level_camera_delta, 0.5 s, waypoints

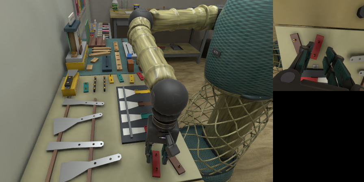R 84 453 286, 0 100 0, -100 0 8, 37. Base. Camera 523, 2 59 81, 100 -4 0

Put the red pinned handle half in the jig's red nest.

R505546505501501501496 B500500500
